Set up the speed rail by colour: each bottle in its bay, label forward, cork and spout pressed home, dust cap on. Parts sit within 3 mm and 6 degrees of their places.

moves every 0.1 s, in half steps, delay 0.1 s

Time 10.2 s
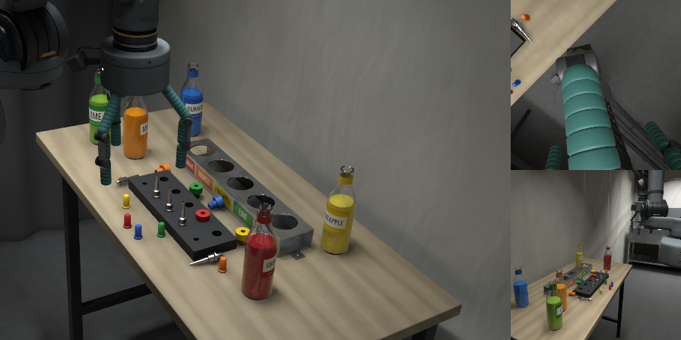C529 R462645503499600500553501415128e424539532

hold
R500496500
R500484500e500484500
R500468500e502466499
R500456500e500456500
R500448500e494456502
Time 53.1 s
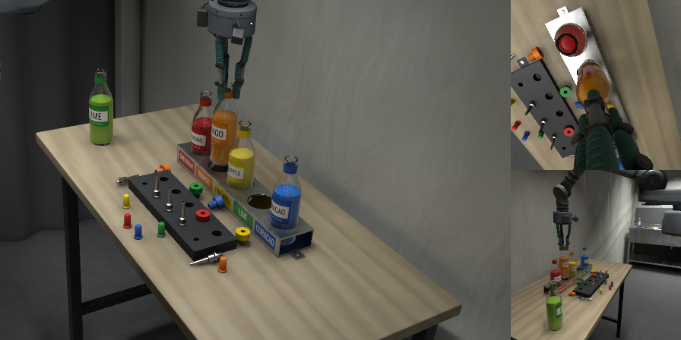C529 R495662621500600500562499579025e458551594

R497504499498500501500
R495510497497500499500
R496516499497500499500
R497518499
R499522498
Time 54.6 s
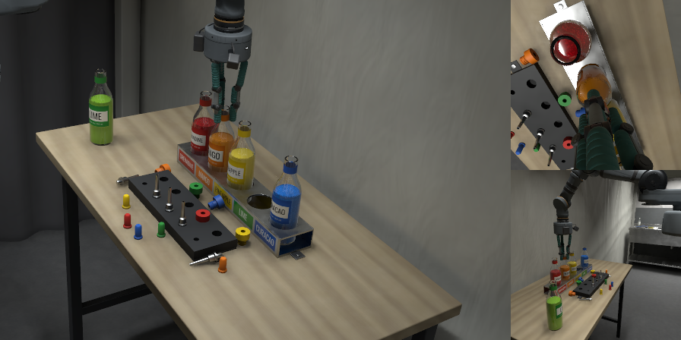C529 R494676621501600499562501579025e461560597

hold
R500498500
hold
hold
hold
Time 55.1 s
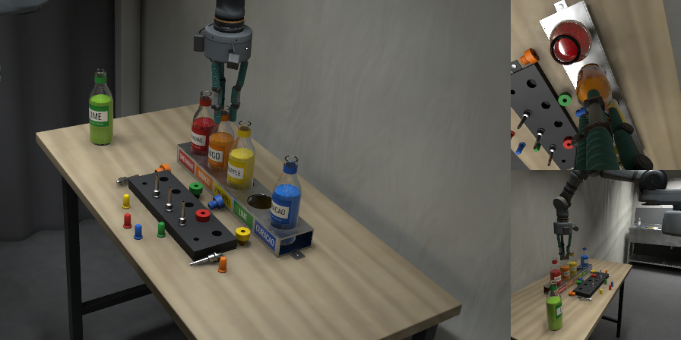C529 R494676621500600499562501579025e461560597

R500496500
hold
hold
hold
R500496500500500500520
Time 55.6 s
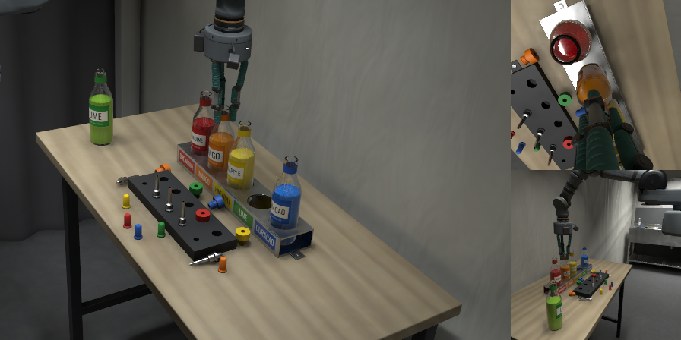C529 R495676621501600499562501579025e461560597

R500500500
hold
hold
hold
hold
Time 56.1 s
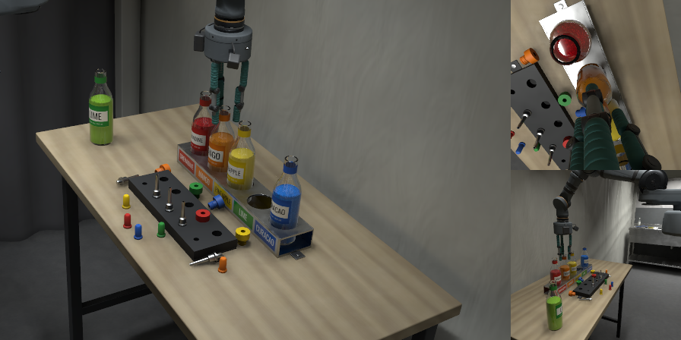C529 R495676621501600499562501579045e461560597

hold
R497490499
R498476501
R495456504
R487432506500502500500
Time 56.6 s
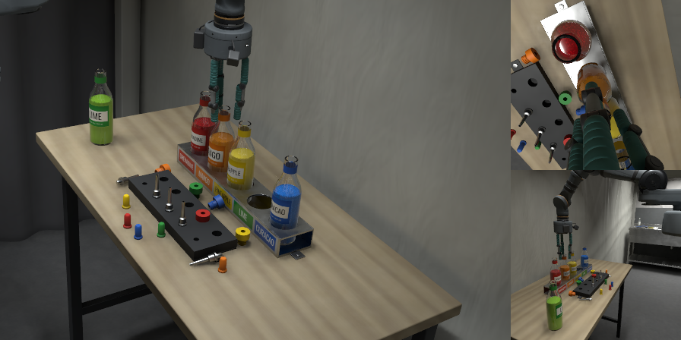C529 R494672621501600499562501579045e459556597

R469422516501506502500
R450424528501510502500
R432438538498516501500
R421456543498520501500
R416472547501522502500
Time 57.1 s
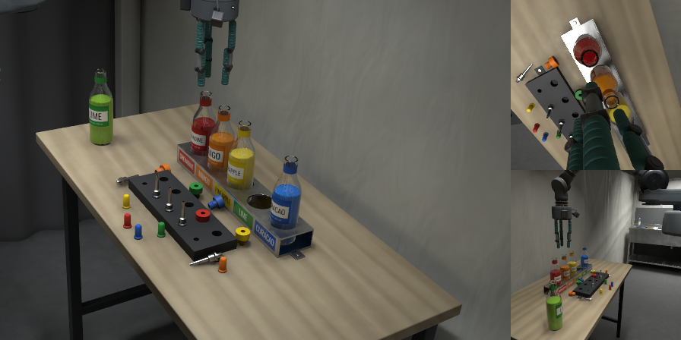C529 R482653628501600499569500572045e446541599

R414482548501524502500
R414488548501524502500
R410494549501522502500
R412500548501522502500
R412506548499522503500
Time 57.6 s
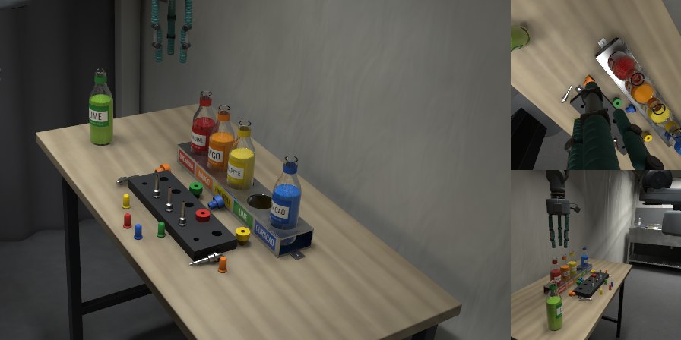C529 R458650641500600500583500555045e430535608

R413512550500522500500
R414518548500522500500
R412524546501524502500
R414528548503524501500
R420532546503522501500
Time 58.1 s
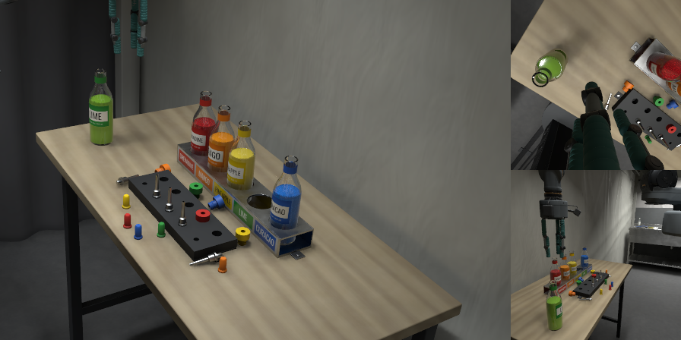C529 R434654654500600499594500535045e415538619

R426534540500518500500
R444534530500514500500
R466532519503508501500
R486522509503504501500
hold
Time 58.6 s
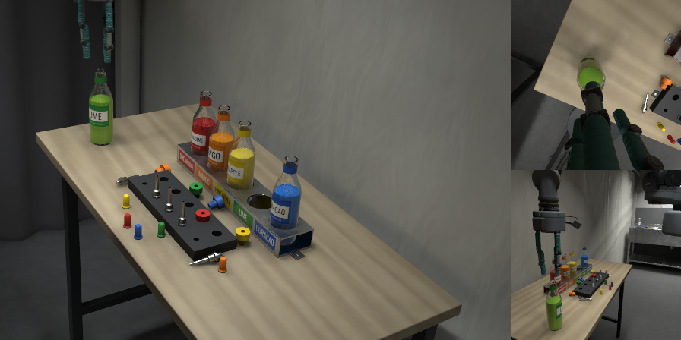C529 R418664662500600500597500522045e407544627

hold
R500500500500500500500
hold
hold
R502510499
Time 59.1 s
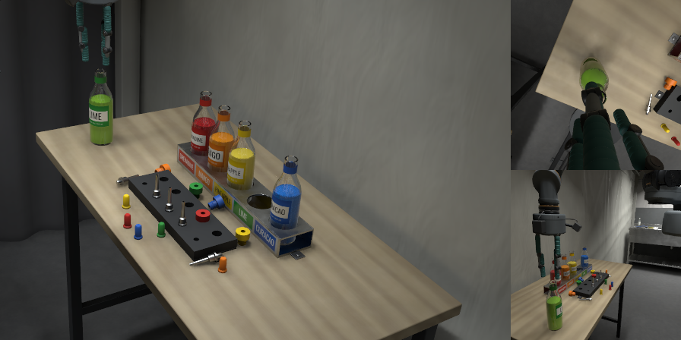C529 R418664663500600500598500522045e407544628

R505526496
R505542494
R501550497
R500544500
R500532500
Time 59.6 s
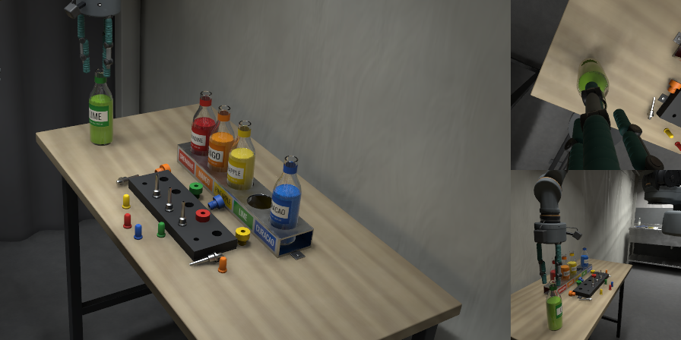C529 R419674662500600500598500522045e409552631

R500518500
R500510500
hold
hold
R500500500500500500470
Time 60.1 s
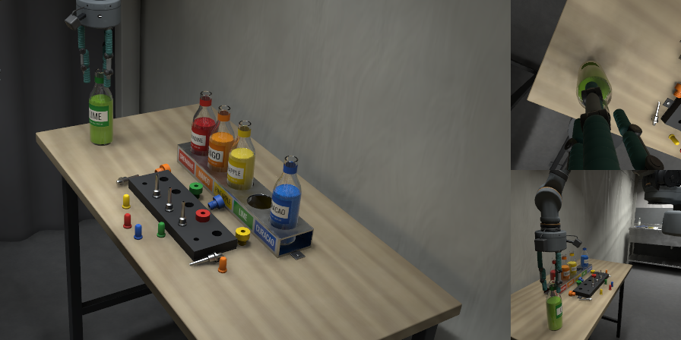C529 R419677662500600500598500522045e409554632

hold
hold
hold
hold
hold
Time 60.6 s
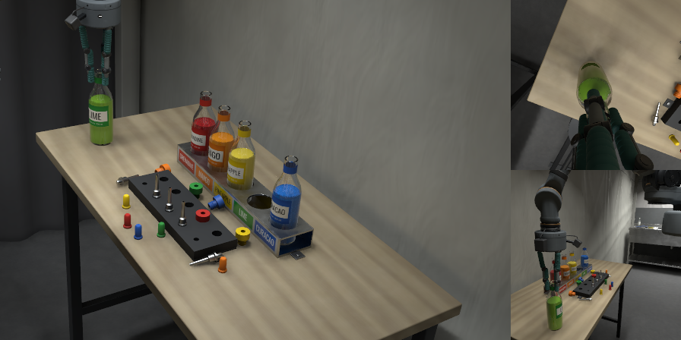C529 R419677662500600500598500522026e409554632

hold
hold
hold
hold
R505484494
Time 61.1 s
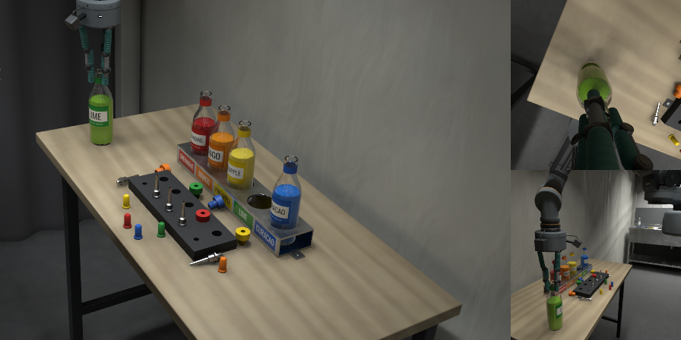C529 R419678662500600500598500522025e409554632

R514470485
R537464465500502500500
R556464443500506500500
R567472431500508500500
R571482426500510500500
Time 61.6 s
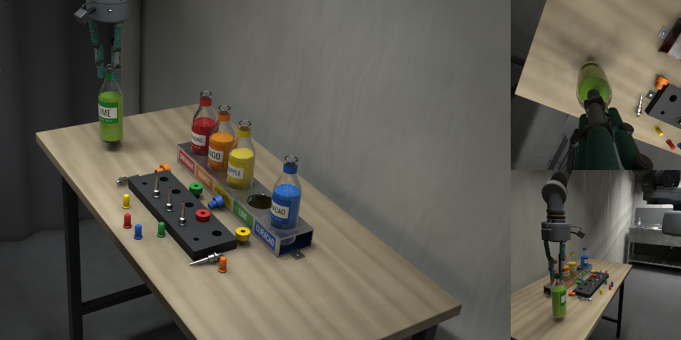C529 R430670651500600501598500518025e418545624

R573488425498512501500
R575488424498514501500
R572488423498514501500
R573488425500514500500
R573490425500514500500
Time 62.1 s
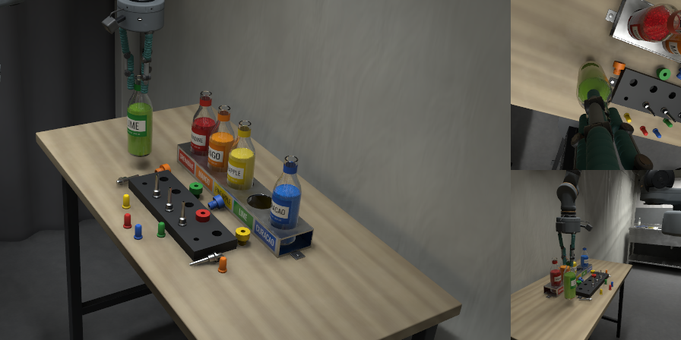C529 R450667630500600500600500506025e434540609

R573490425499516498500
R573490425497516499500
R571490426498514501500e544500446
R573488425500514500500
R573488425501514497500
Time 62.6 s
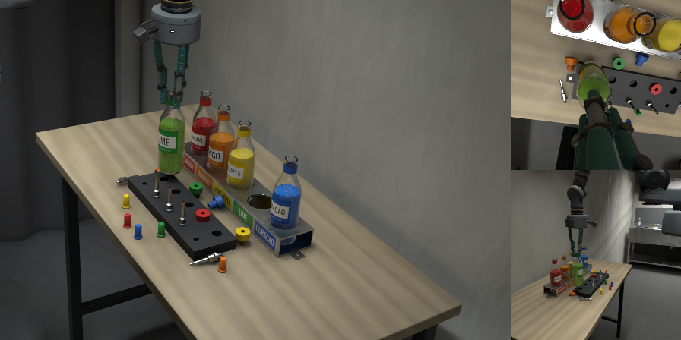C529 R471665609499600500600501491025e448539594

R574488422499514498500
R574490422500516500500
R576490428500516500500
R578490434499514498500
R585490442499514498500
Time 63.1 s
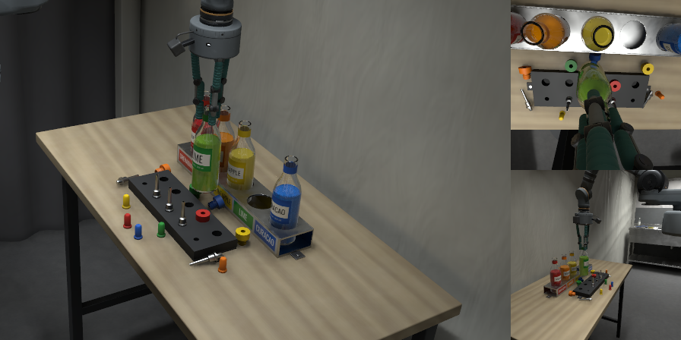C529 R492663589499600499597501477025e461541577

R591490455501514497500
R595492477501512496500
R589494497501510496500
R569496514
R545498517501504496500
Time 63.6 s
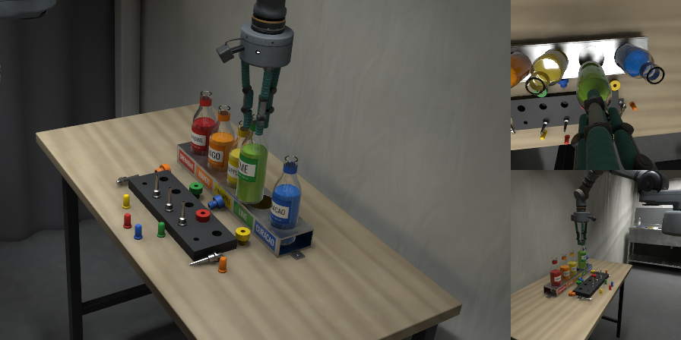C529 R515662584498600500595501467025e472552570

R521496512
hold
hold
R500496500
hold
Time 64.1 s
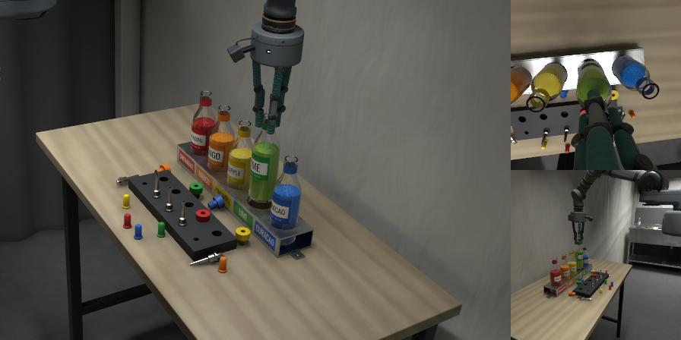C529 R518662586500600500594500466025e472554571

R500498500
R502504499500498500500
R504510499500496500500
R502514499
R500514500
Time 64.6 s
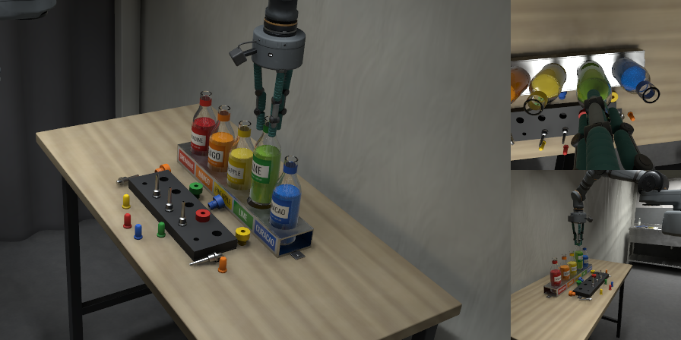C529 R519665585500600500595500468025e473556571

R500512500
R500510500
hold
hold
R502496499
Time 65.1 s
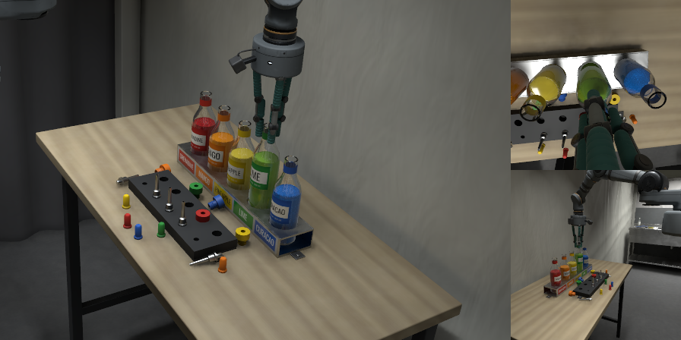C529 R519667586499600500595501468025e474558571

hold
hold
hold
R500506500
R500514500
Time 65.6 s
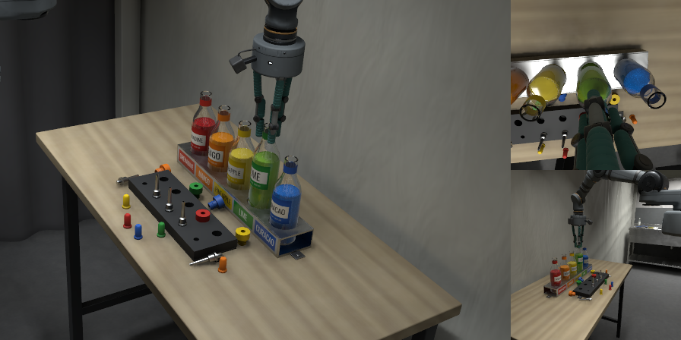C529 R519668586499600500595501468025e474559571

R501520502
R501522502
R501520502
R500518500
R500512500
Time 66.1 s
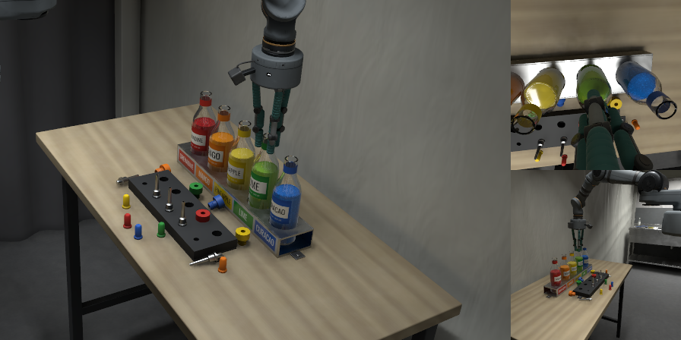C529 R519675586500600499595500468025e476563572

R500508500
R500504500
R500502500
R500502500
hold
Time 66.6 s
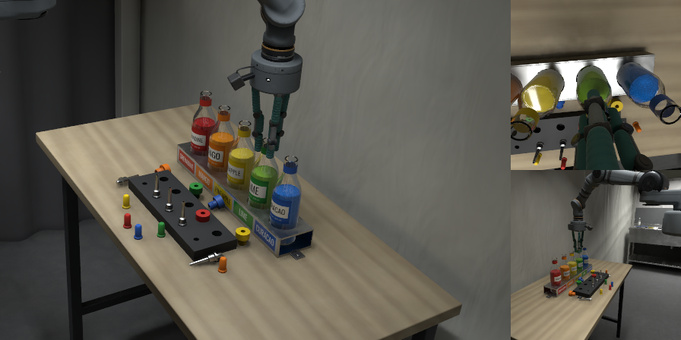C529 R519676586500600500595500468025e476565572

hold
R500498500
hold
hold
hold
R500496500
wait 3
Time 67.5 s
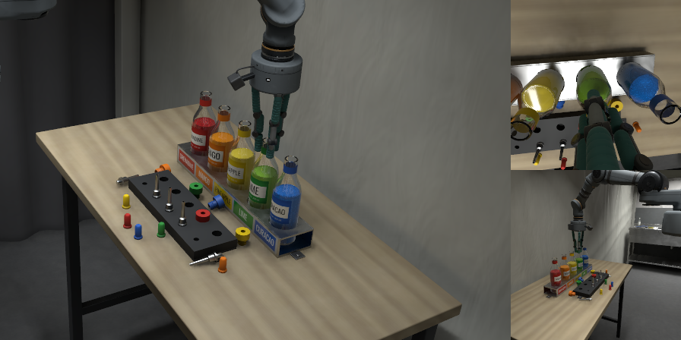C529 R519676586500600500595500468025e476564572

R500500500500500500520
hold
hold
hold
hold
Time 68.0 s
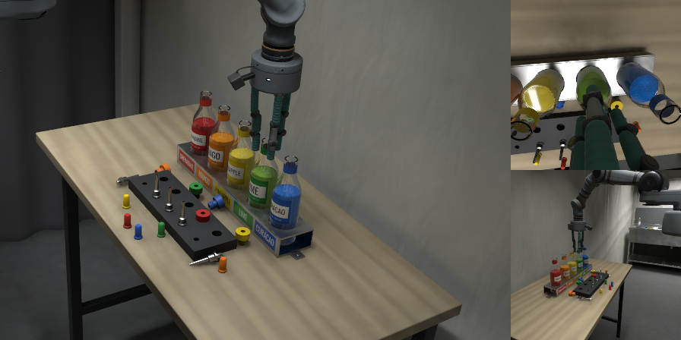C529 R519676586500600500595500468045e476565572

hold
R498496501
R498484501
R499466498
R497442490500498500500
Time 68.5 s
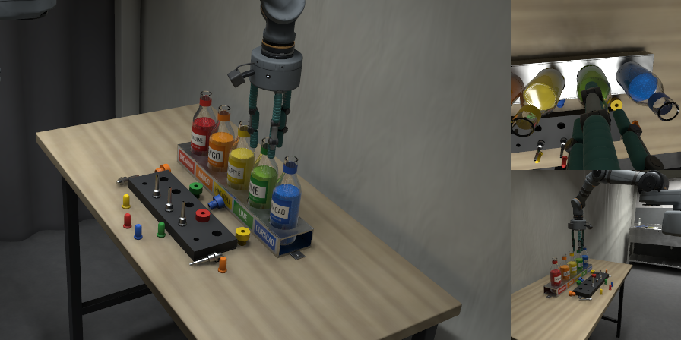C529 R519672586500600500595500468045e475561572

R493428477500494500496
R481440452501488502500
R474470429501484502500
R472514423498480501500
R474554431498478501500
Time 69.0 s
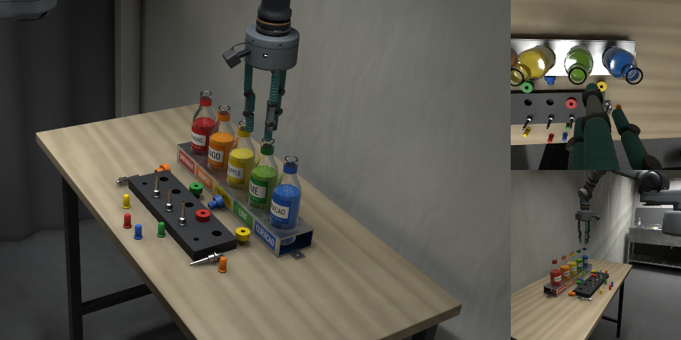C529 R513662572500600500598500480041e472548562

R480580450501478502500
R487592466500478500500
R492598480498478501500
R495598489500480500500
R498592494499480498500
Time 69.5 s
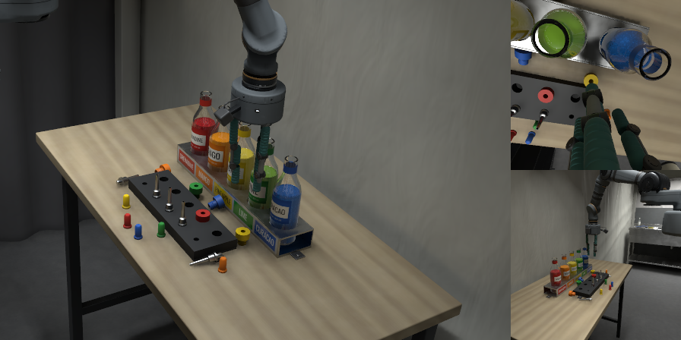C529 R510687563499600500600501501041e480563557

R499584496499480498500
R500564500499484498500
R500542500499490498500
R500520500
hold
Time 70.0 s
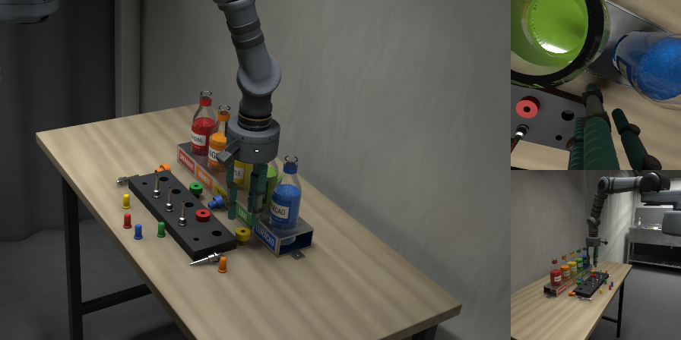C529 R510703562500600499599500513041e483577558

hold
hold
R496522501
R494542502
R496540501
R500528500
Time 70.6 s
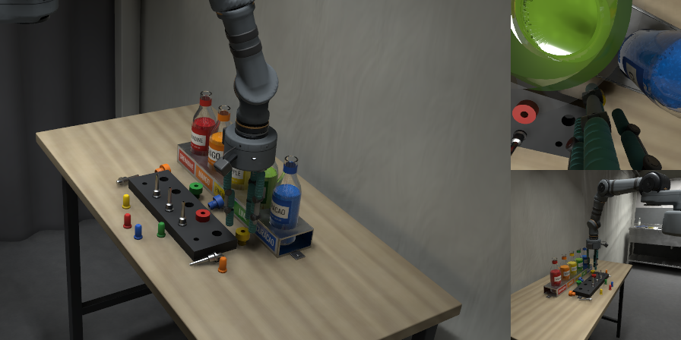C529 R509708562500600499599500513041e483583558

R500516500502500499500
R500506500
hold
hold
R500500500
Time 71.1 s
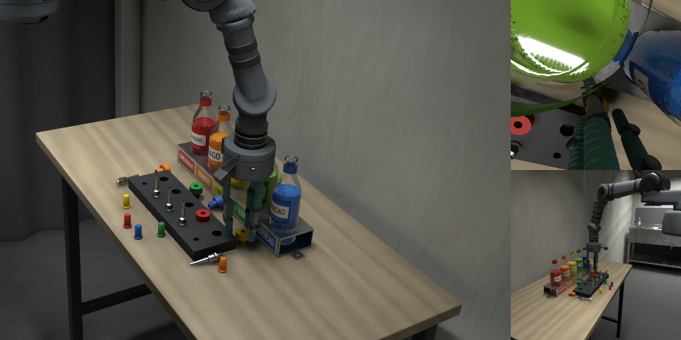C529 R509711562500600500599500513041e483585557

R500500500500500500476
hold
hold
hold
hold
hold
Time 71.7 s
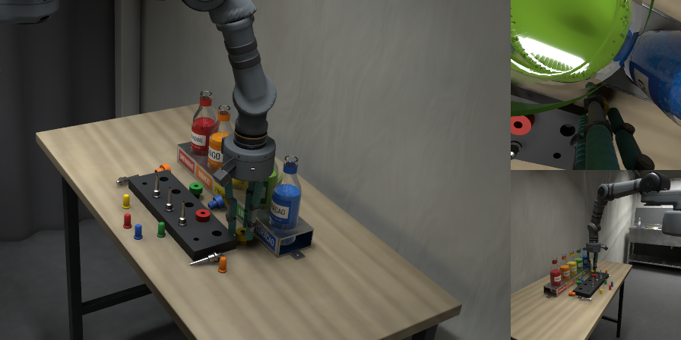C529 R509711562500600500599500513028e483585557

hold
hold
hold
hold
R498484501
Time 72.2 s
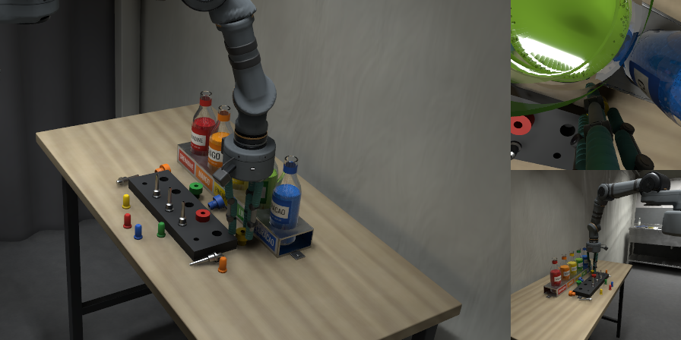C529 R509711562500600500599500513027e483585557

R497462505
R491440518
R483424533
R476416545
R472414553
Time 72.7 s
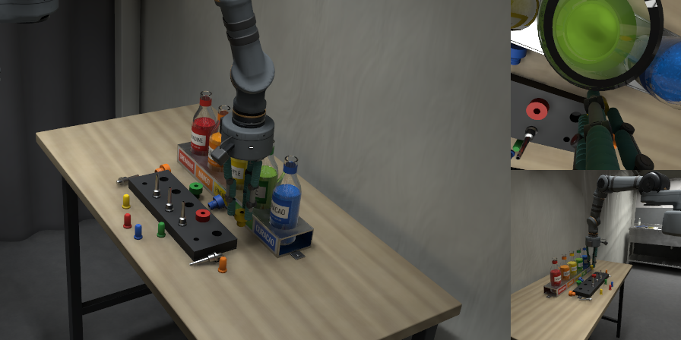C529 R506697567501600500599499513027e480567562

R469416556
R469416556
R472418559
R475420562
R485422567
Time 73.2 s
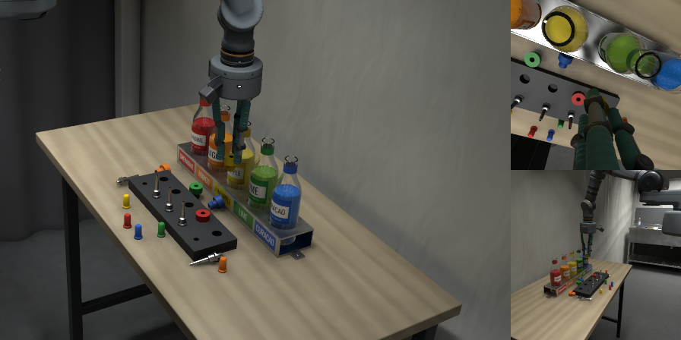C529 R499673583501600500599499513027e468547573

R499426570
R522440571
R540456567501500502500
R543478550
R535494531
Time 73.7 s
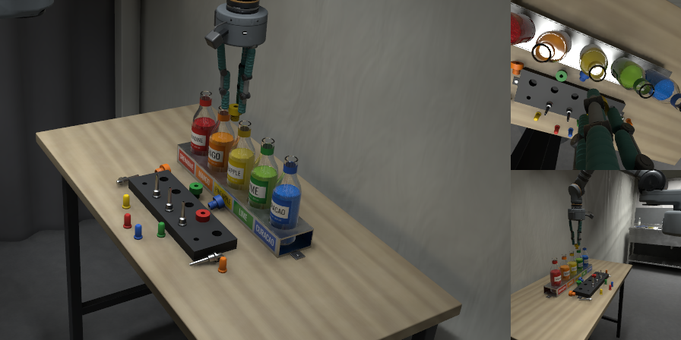C529 R503656601500600499599500513027e463546581

R519498515
hold
R500500500
hold
hold
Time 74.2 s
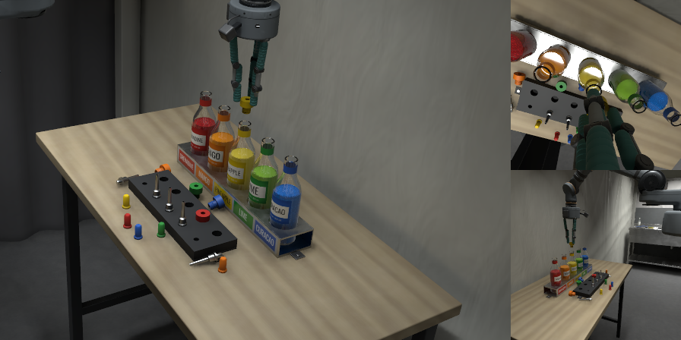C529 R506656604500600500599500513027e464548581

hold
R500512500
R500526500
R500528500
R500524500
